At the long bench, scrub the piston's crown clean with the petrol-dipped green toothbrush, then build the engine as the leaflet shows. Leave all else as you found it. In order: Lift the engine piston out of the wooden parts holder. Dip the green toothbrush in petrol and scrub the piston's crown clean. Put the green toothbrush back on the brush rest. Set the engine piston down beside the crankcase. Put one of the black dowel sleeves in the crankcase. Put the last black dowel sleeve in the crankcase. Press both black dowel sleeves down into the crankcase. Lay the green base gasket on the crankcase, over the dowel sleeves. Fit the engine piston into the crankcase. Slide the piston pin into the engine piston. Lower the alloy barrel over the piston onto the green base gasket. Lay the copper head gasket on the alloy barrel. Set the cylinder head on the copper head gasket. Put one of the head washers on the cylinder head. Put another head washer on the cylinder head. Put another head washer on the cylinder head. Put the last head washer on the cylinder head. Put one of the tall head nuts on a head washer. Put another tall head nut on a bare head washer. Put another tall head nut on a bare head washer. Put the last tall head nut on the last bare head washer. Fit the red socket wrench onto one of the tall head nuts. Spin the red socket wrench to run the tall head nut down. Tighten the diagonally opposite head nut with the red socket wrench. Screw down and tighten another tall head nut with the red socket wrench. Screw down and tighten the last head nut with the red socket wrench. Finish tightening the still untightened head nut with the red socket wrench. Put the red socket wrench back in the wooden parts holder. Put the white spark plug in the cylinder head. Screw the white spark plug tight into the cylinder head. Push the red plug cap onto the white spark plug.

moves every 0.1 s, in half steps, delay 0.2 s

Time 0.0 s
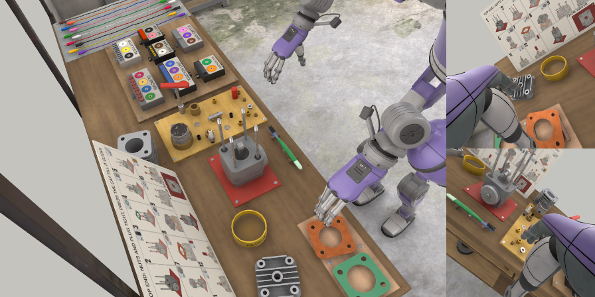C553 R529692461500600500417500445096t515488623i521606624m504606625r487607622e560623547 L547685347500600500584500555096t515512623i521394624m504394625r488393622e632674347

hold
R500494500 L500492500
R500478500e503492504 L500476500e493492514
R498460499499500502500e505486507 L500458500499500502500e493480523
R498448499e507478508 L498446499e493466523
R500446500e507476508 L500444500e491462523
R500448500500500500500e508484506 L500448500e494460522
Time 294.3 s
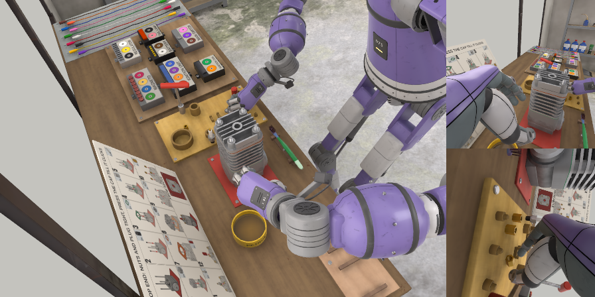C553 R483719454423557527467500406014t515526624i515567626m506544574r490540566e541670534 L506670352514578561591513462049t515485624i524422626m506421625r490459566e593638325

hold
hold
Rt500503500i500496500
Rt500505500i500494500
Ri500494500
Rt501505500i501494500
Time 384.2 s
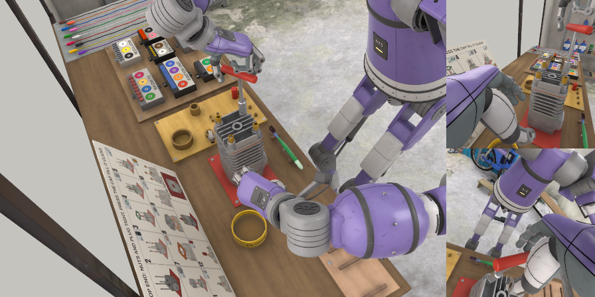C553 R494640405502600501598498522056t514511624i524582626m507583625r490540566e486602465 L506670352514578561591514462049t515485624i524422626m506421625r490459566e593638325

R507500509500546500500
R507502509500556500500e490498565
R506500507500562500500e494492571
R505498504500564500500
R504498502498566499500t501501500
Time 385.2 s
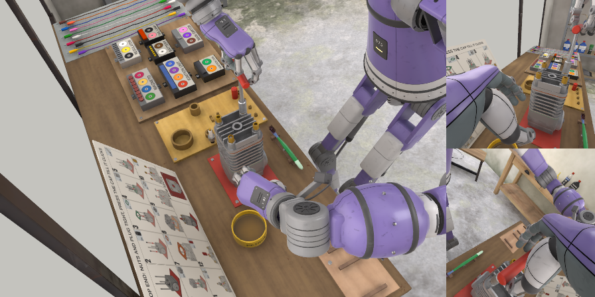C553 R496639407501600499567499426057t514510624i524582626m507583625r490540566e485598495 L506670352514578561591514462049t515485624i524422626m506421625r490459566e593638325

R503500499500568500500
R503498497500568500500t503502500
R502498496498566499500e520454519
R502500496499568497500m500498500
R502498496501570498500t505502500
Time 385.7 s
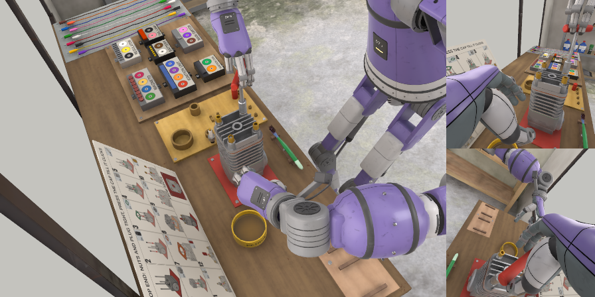C553 R497639406500600498512498401057t513510624i524582626m506583625r490540566e489588505 L506670352514578561591514462049t515485624i524422626m506421625r490459566e593638325

R502498496500568500500t506503500m499497500
R500498496500568500500
R500498496500570500500t508503501
R500498496500572500500m498496500e511458453
R498498495500570500500t510504501
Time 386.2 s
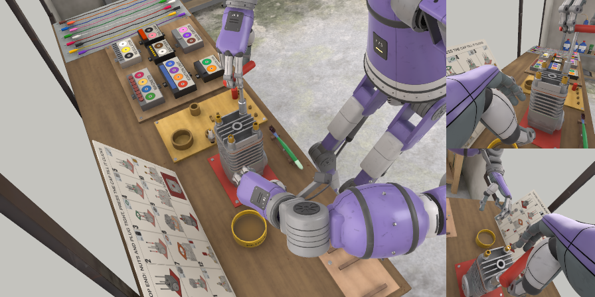C553 R497639405500600498452498412057t511510624i524582626m508584626r490540566e493577500 L506670352514578561591513462049t515485624i524422626m506421625r490459566e593638325

R497500497500566500500t512505500m497495499
R497500497500558500500t508505500i499498500m498496499e515468443
R497500497502552501500t506512499i499495499m498494498r500500498
R499498497502550501500t507518499i499492499m498490498r500500497
R496498498500548500500t509515499i500495499m497492498
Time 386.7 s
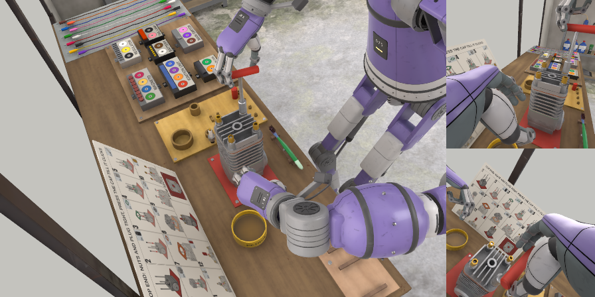C553 R496639404499600498415498448056t506510623i523580625m509584626r490540565e496569487 L506670352514578561591513462049t515485624i524422626m506421625r490459566e593638325

R496498498500538500500t511511500i500500501m497493499r500500497
R496498500500528500500t512508501i500503501m497494499r500500497
Rt513506501i500504500m496495499
R497498501502510501500t513505502i500503500r500501498
Rt513504502m496496500
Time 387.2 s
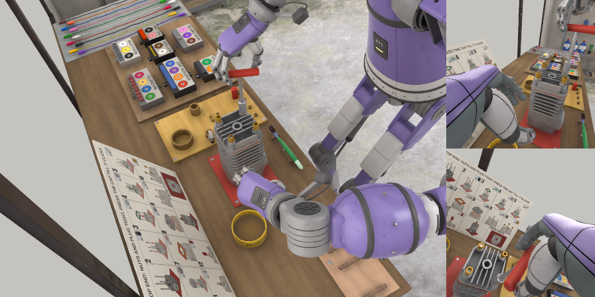C553 R496639404499600499404498471055t502511623i523578625m510584626r490540560e498567480 L506670352514578561591514462049t515485624i524422626m506421625r490459566e593638325

Ri500502500r500501500
Rt513504501m496497499r500500502
R497498501500512500500t513506501m496496499
R497498501500520500500t513510501i500498500m496494499
R497498501500532500500t513513501i500496500m496493499r500500498
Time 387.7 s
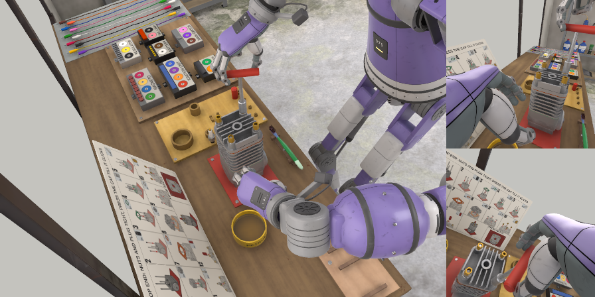C553 R496639404498600499404498473057t502510623i523581625m510584626r490541561e498566479 L506670352514578561591514462049t515485624i524422626m506421625r490459566e593638325

R496498498500540500500t513512501i500497500e516486461
R496498498500542500500t513509501i500499500m496494499r500501497
R496498500500542500500t514506501i500502500m495495499
R496498500502534501500t515505501m495496499
R497498501502526501500t516504502i500503500r500499501
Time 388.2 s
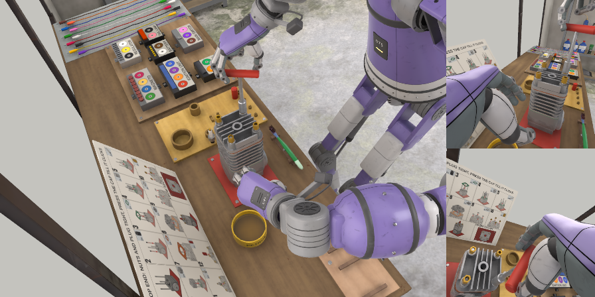C553 R496639403499600499400499501055t499511622i523578625m511584626r490542558e501564471 L506670352514578561591514462049t515485624i524422626m506421625r490459566e593638325

Rt516504502r500499502
R499498502500510500500m495497499r500499503
Rt516503502r500499503
hold
R499498502500510500500t516504502
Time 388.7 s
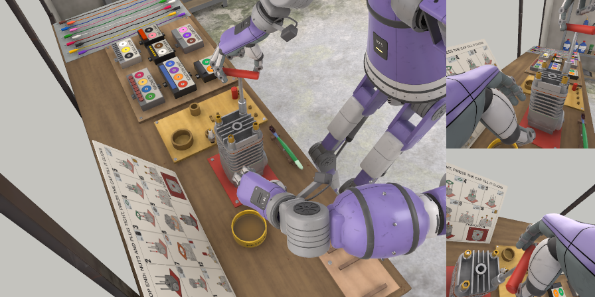C553 R495640403498600500400498509057t499510622i523580625m511584625r490541561e501564469 L506670352514578561591514462049t515485624i524422626m506421625r490459566e593638325

R497498501500514500500t516505502
R497498501500520500500m495496500
R497498501500528500500e500508478
R497498501500534500500e494518474
R496498500500536500500
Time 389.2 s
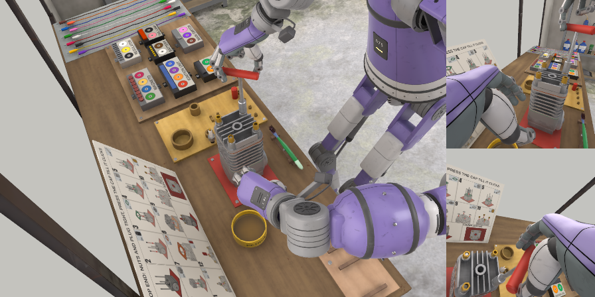C553 R495640403498600500402498518056t498510622i523580625m511584626r490540562e501565467 L506670352514578561591514462049t515485624i524422626m506421625r490459566e593638325

R496498500500536500500t517504502
R497498501502530501500m495497499
R498498499502522501500
R499498502500516500500
R499498502
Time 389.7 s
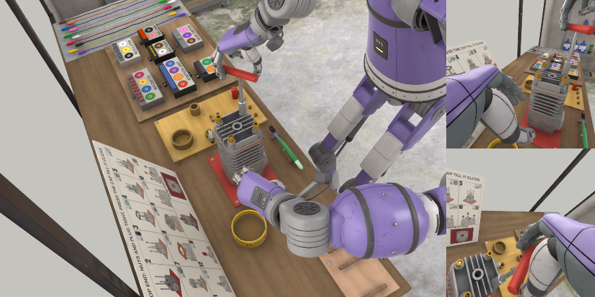C553 R495640403498600501407498537056t495511621i524580625m512584626r490540562e501567462 L506670352514578561591513462049t515485624i524422626m506421625r490459566e593638325

hold
Rt520503503r500500501
hold
R499498502500516500500
R497498501500524500500
R497498501501534498500
R496498500500538500500
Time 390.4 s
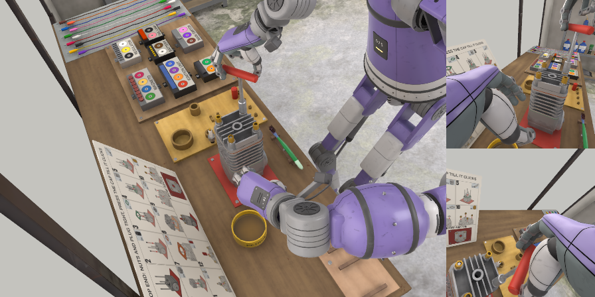C553 R495640403498600500409498541056t495511621i524580625m512584625r490540563e502567461 L506670352514578561591513462049t515485624i524422626m506421625r490459566e593638325

R496498498502536501500t520504503
R498498499502528501500
R498498499500520500500r500500499
R499498502
hold
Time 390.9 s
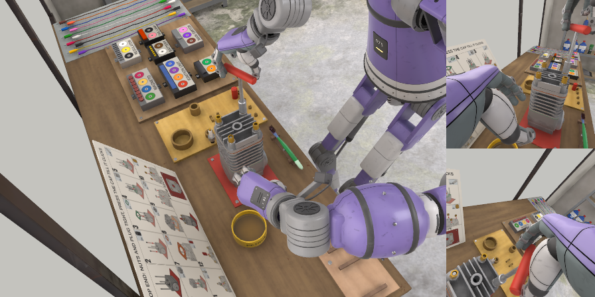C553 R494640403498600501419498559056t492511620i524580625m512584625r490540563e502569457 L506670352514578561591513462049t515485624i524422626m506421625r490459566e593638325

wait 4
R499496502
hold
hold
R497496501500516500500
R497496501500522500500
R497498501500530500500
R497498503500534500500
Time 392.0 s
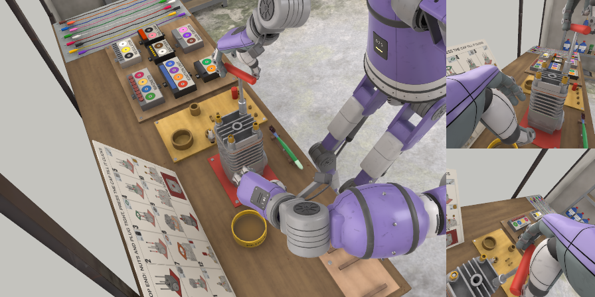C553 R494639403498600500421498562056t492511620i524580625m512584625r490540562e502569457 L506670352514578561591514462049t515485624i524422626m506421625r490459566e593638325

R497496501503532499500
R497496501503526499500
R497498501500520500500
Rt526502505r500500501
Rt527501505
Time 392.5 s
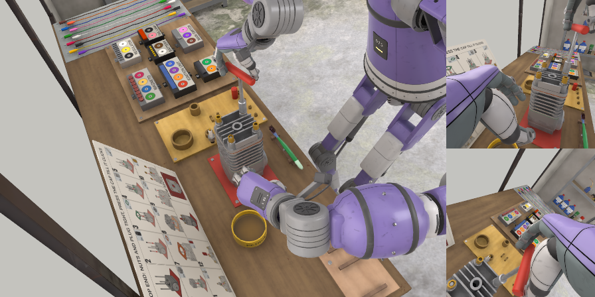C553 R493639403499600501432498573055t488512619i524580625m513584625r490540562e503570454 L506670352514578561591513462049t515485624i524422626m506421625r490459566e593638325

hold
Ri499502500m493498500r500500501
R499496502500518500500
R497496501500524500500t527501505r500500501
R497498501501526498500
R497498501501526498500
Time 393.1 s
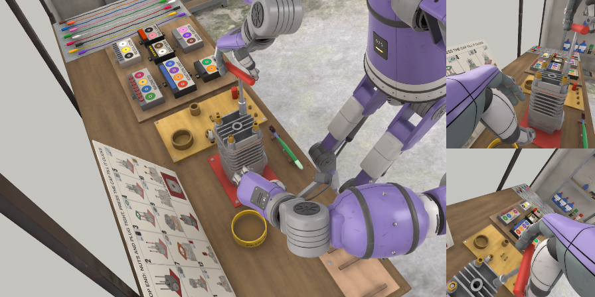C553 R493639403498600501434498575054t486512619i524580625m514584626r490540564e503570454 L506670352514578561591513462049t515485624i524422626m506421625r490459566e593638325

hold
Ri499502500
hold
hold
R500498504502510501500
R500498504502502501500
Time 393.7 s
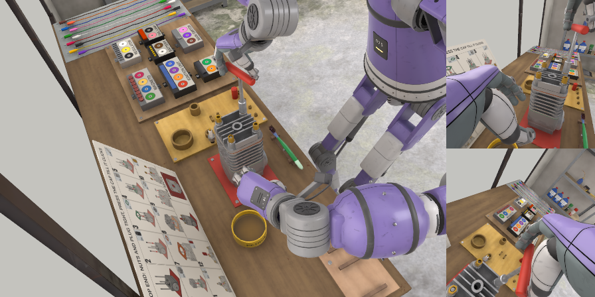C553 R493639403499600501438499578053t484513618i525580625m514584626r490540564e503571453 L506670352514578561591514462049t515485624i524422626m506421625r490459566e593638325

R502498505502490501500
R504498506502478501500e502490512
R504500506502464501500r500500501
R503500508502456501500i500501500
R503500508501448503500t519507503i500499500m496497499r500500499
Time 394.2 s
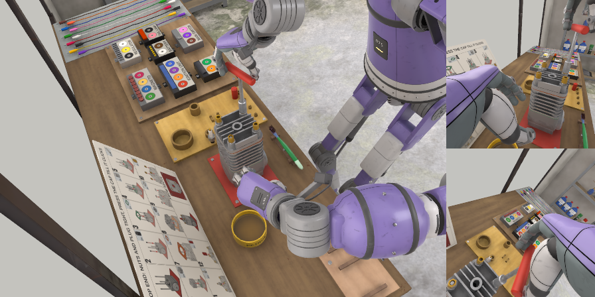C553 R494639403498600500424499565057t494509621i524580625m511584626r490540564e502569458 L506670352514578561591514462049t515485624i524422626m506421625r490459566e593638325

R504502506503444503500t514511502i500497500m497495499r500500497e495488539
R505500504503442503500t509514501i500496500m498494499
R505498504501444503500t506510500i500498500m499496499r500500497
R506498502499452502500t503505500i500496500m499496499r500500497
R506500502500458500500i500496500m499496500
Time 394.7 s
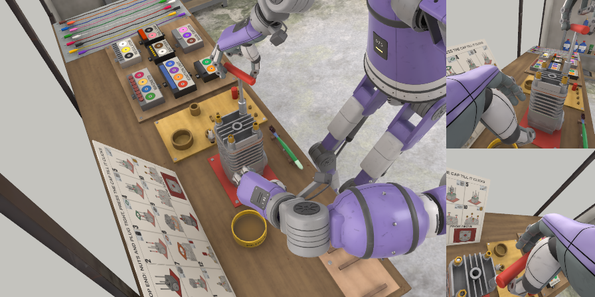C553 R495639405497600500402497518047t513516624i524578625m507579625r490540562e499567469 L506670352514578561591514462049t515485624i524422626m506421625r490459566e593638325

R504500502502470501500t500495500i500502500m500502500r500500506
R502500501502482501500t500492500i500507500m500506500r500499506
R502500501500492500500m500506500r500500505
hold
hold
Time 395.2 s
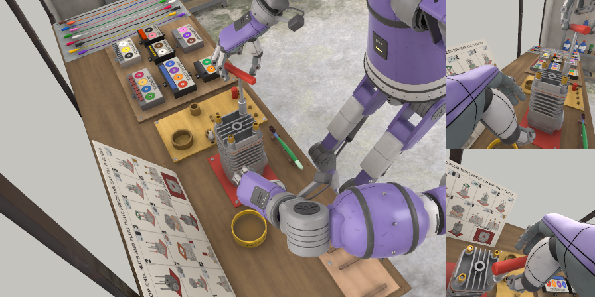C553 R496639405496600500401496489051t515514624i524580625m506580625r490540565e497568476 L506670352514578561591514462049t515485624i524422626m506421625r490459566e593638325

hold
hold
hold
R500502500
R501502498e503494497
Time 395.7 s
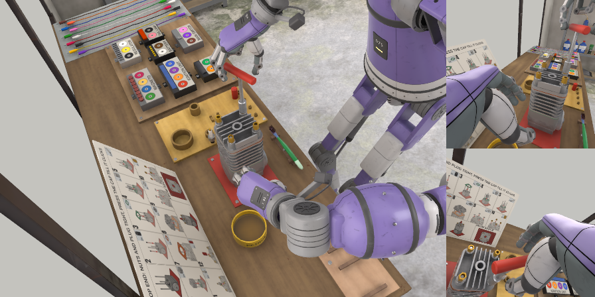C553 R496639406497600499401496489055t515512624i524582625m506582625r490540566e497568476 L506670352514578561591513462049t515485624i524422626m506421625r490459566e593638325

hold
hold
hold
hold
hold
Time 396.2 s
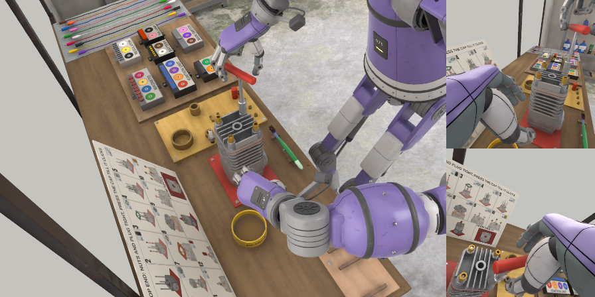C553 R496639405497600499401497489055t515512624i524582625m506582625r490540566e498567476 L506670352514578561591513462049t515485624i524422626m506421625r490459566e593638325

R500500500500492500500t500507500i500494500m500495500
R500500500500482500500t500512500i500489500m500489500
R499500502500470500500t500513500i500488500m500489500
R498500504500458500500t500506500i500493500
R498500504500448500500t501511498i499494499m500495499r500500499
R499502502500444500500t500499500i500498500m500499500r500500501e487522562
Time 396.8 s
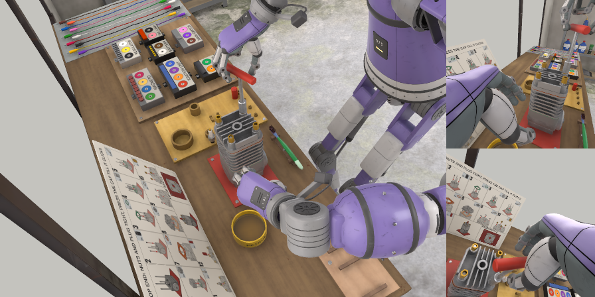C553 R496639405497600499404496472033t515523624i524571625m506572625r490540566e496570482 L506670352514578561591514462049t515485624i524422626m506421625r490459566e593638325

R499500502500446500500t500501500m500499500r500500501
R499500502498456499500t501517495i499490498m500491497r500500499
R499500502498468499500t500500501i500498500m500499500r500500499
R499500502500478500500t500506499i500497499m500498500
Rt499493502i501504501m500502502r500500501
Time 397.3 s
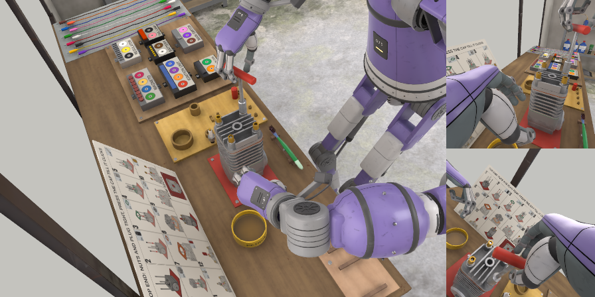C553 R495639406498600497427496432015t516534622i523564624m506565623r490540566e493576496 L506670352514578561591514462049t515485624i524422626m506421625r490459566e593638325

hold
Rt500495501i500502501
hold
hold
hold
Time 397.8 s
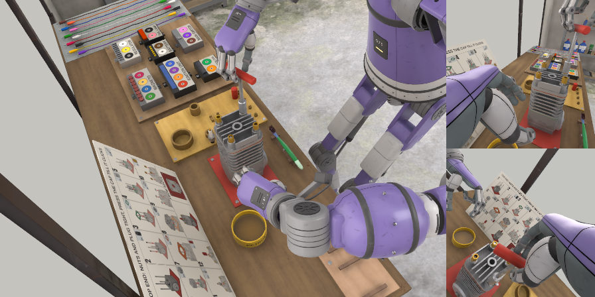C553 R495639406498600497431496427024t515527624i524567625m506567625r490540566e493577497 L506670352514578561591514462049t515485624i524422626m506421625r490459566e593638325

hold
hold
hold
hold
hold
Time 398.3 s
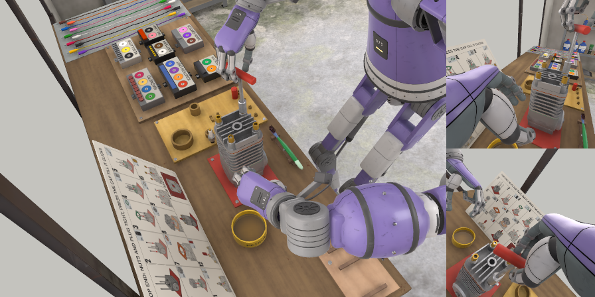C553 R495639406498600497431496427025t515527624i523567626m506567625r490540566e493577497 L506670352514578561591514462049t515485624i524422626m506421625r490459566e593638325

Rt500505500i500495500m500495500
Rt500506500
Ri500494500m500495500
Rt500505500i500494500m500495500
Rt500499500i500498500m500495500
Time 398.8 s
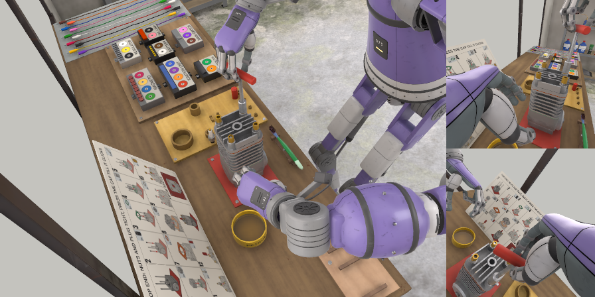C553 R495639406498600497431496427015t515531625i524562626m506563626r490540566e493577497 L506670352514578561591514462049t515485624i524422626m506421625r490459566e593638325

Rt500503499i500498499m500499499
Rt501511497i499496498m500497498r500500498
Rt502518494i499493497m500495497r500500497
Rt502518494i499492497m500493497
Ri499491497m499492496r500500497
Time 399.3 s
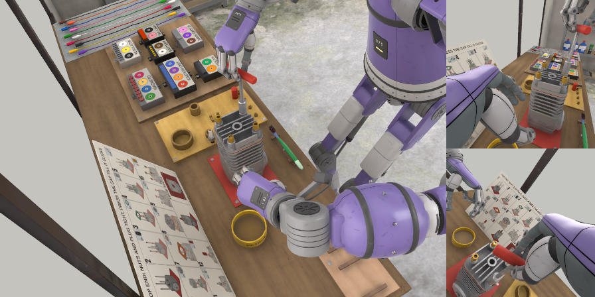C553 R495639406498600497431496427012t515533624i524560625m506561625r490540564e493577497 L506670352514578561591513462049t515485624i524422626m506421625r490459566e593638325

Rr500500497
hold
R500494500i498491497m500492497r500500497
R501484498
R499476497500502500500r500501497e510482502
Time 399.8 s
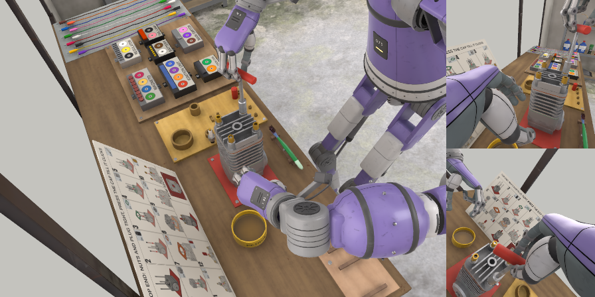C553 R495639406498600497431496427011t515533624i524560625m506560625r490540560e493577497 L506670352514578561591513462049t515485624i524422626m506421625r490459566e593638325

R499474497500508500500
R495476496500520500500
R488480493500536500500r500501499
R479486489500546500500
R474488485500556500500
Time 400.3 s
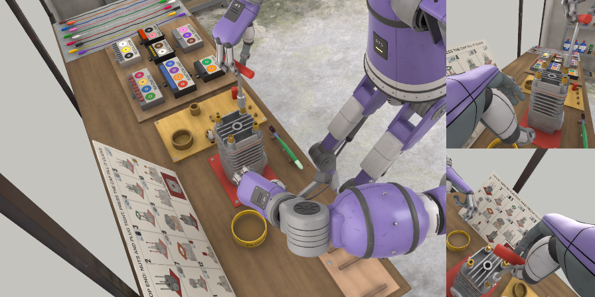C553 R494633405497600498421497438011t515533624i524560625m506560625r490541557e495571494 L506670352514578560591513462049t515485624i524422626m506421625r490459566e593638325

R470492483500560500500r500501499e515474433
R470496483500560500500e518476431
R469498485501562503500
R467500484501562503500
R470504483500558500500
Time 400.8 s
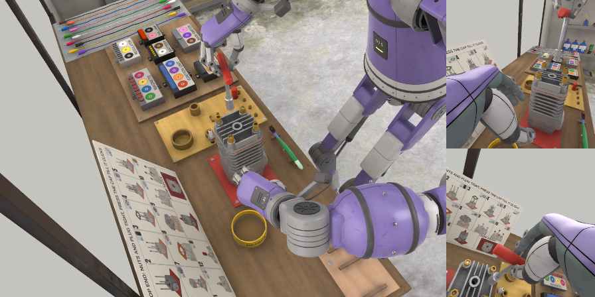C553 R486632401497600499401497488011t515533624i524560625m506560625r490543556e499566477 L506670352514578560591513462049t515485624i524422626m506421625r490459566e593638325

R476508486500552500500
R482510491500542500500
R490510494500530500500e507504466
R496508498499518502500
hold
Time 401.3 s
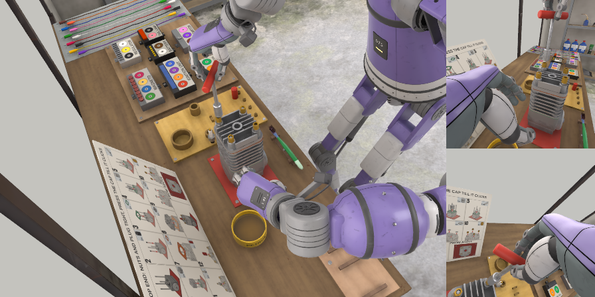C553 R480634398497600501405497531011t515533624i524560625m506560625r490543556e501568463 L506670352514578560591513462049t515485624i524422626m506421625r490459566e593638325

hold
hold
R499502502501502498500
R499506502501504498500
R499506502
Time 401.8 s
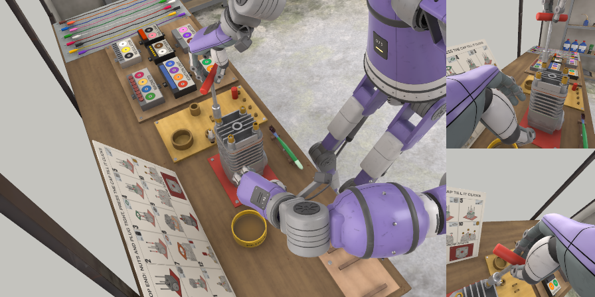C553 R480634398497600501406497535011t515533624i524560625m506560625r490543556e501568462 L506670352514578561591514462049t515485624i524422626m506421625r490459566e593638325

R500504500
R500504500
R500506500
R500510500
R500510500
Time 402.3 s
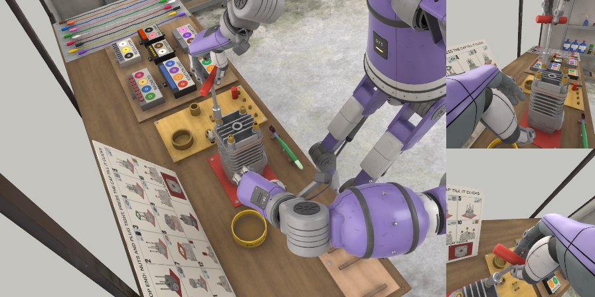C553 R480636398497600501407497536011t515533624i524560625m506560625r490543556e500569461 L506670352514578561591514462049t515485624i524422626m506421625r490459566e593638325

R500506500
hold
hold
hold
R502498501502500505500t501508498i499495499m500496499
R503496499505500513500t500501500i500499500m500499500
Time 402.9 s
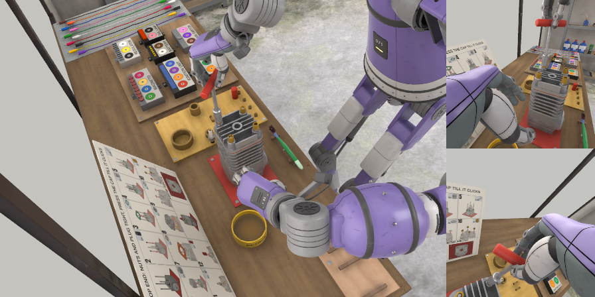C553 R480638398497600501407497536011t515533624i524560625m506560625r490543556e500569461 L506670352514578561591514462049t515485624i524422626m506421625r490459566e593638325

R503494497506500518500t500499500i500501500m500501500
R506494496506500518500t500499500i500502500m500501500
R504494495508500518500t500498499m500502499
R499494491509500521500t500498499i500503499m500503499
R492492482507500520500t500492500i500508500m500508500r500499504
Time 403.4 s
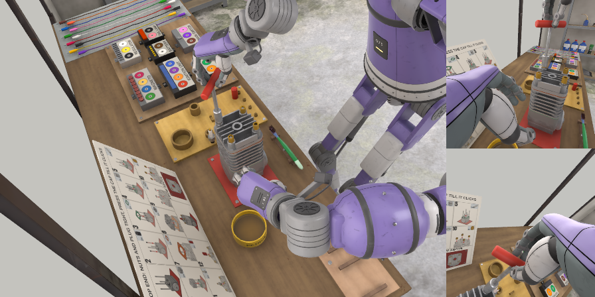C553 R481636398483598506408482536016t515531624i524562626m507562626r490543556e504568456 L506670352514578560591513462049t515485624i524422626m506421625r490459566e593638325

R489492478507500516500t500487500i500513500m500513500r500498506
R491496485504500510500t500483500i500517500m500516500r500497507
Rt500487500i500513500m500513500r500499505
Rr500500504
hold
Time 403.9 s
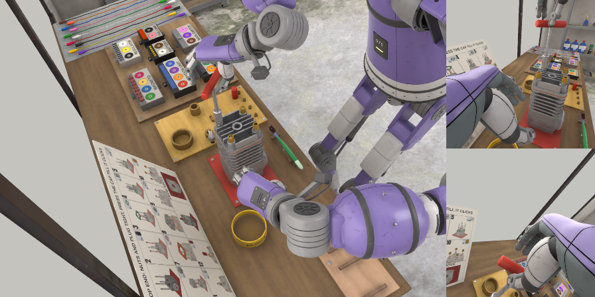C553 R478635394471595511412469534051t515514624i524580625m507580625r490540563e507568449 L506670352514578561591513462049t515485624i524422626m506421625r490459566e593638325

hold
hold
R476500490500490500500
R450500486500480500500e473518523
R436502504501472498500e454524553
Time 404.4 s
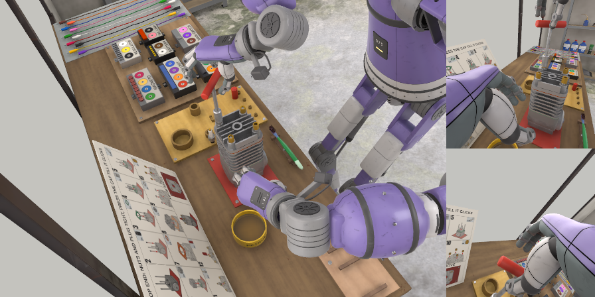C553 R476635393470595510411469532057t515511624i524583626m507583625r490541566e506568450 L506670352514578561591514462049t515485624i524422626m506421625r490459566e593638325

R435502532500468500500e446522584
R462498556497466501500
R498500566498464499500
R541500554500466500500
R567502526500466500500
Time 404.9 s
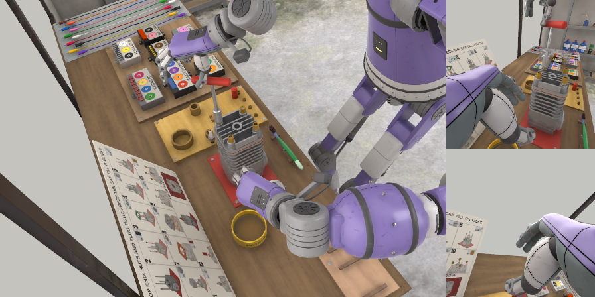C553 R465635402469595501405469504057t516511624i524583626m507583625r490541566e496571471 L506670352514578561591514462049t515485624i524422626m506421625r490459566e593638325

R571502484500466500500e506488511
R560500449500466500500t499499501e509490478
R529500425501468498500e503502467
R494502420501466498500e494518474
R457502437500466500500e485524500
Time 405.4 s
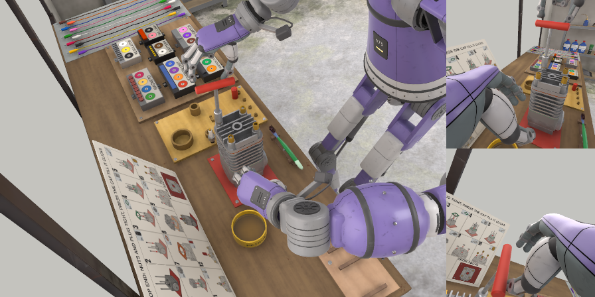C553 R480635396470595491408469475057t514511625i524583626m507583625r490541566e497569474 L506670352514578561591514462049t515485624i524422626m506421625r490459566e593638325

R433500468500466500500e481524531
R431498510498466499500
R447500545498466499500t501502499
R481500566497466501500
R520500567497468501500e505512604
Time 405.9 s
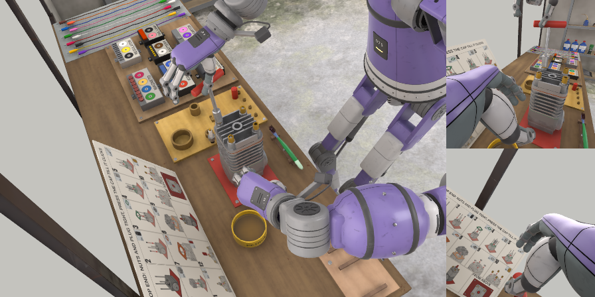C553 R467635391475595483421470447057t515510625i524583626m507583625r490541566e492576485 L506670352514578561591514462049t515485624i524422626m506421625r490459566e593638325

R555500544500468500500
R577502512501466498500
R572502471501466498500t500498500
R553500440500466500500t500498500e497490460
R519502423500466500500
